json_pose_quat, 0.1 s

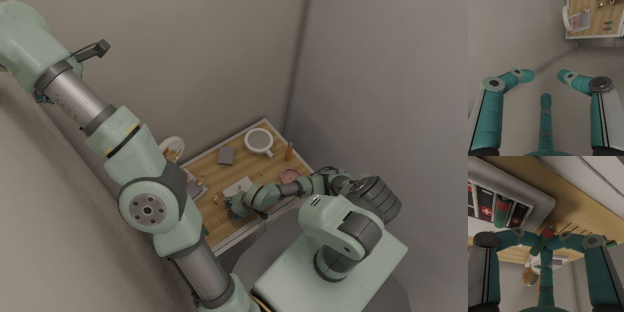R 408 -91 51, 39 14 -91, 13 97 21, 8, tips 0 -20 132, 7 5 132, -7 5 133. L 583 153 773, 41 -20 -89, -89 -30 -34, 40, tips 0 28 147, 24 -14 146, -24 -14 147. Base. Camera 36 236 1265, 38 -35 -86, -69 -72 -2
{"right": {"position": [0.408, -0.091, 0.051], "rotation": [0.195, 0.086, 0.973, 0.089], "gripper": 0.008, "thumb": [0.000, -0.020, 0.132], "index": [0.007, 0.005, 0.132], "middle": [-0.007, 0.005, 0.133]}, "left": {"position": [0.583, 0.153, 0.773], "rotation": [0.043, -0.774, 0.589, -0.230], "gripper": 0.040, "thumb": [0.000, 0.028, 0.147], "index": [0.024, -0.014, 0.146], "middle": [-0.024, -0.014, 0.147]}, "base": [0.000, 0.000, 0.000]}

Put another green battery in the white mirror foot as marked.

{"right": {"position": [0.395, -0.153, 0.055], "rotation": [0.109, 0.087, 0.989, 0.049], "gripper": 0.000, "thumb": [0.000, -0.015, 0.130], "index": [0.002, 0.001, 0.128], "middle": [-0.002, 0.001, 0.128]}, "left": {"position": [0.583, 0.153, 0.772], "middle": [-0.024, -0.014, 0.146]}}
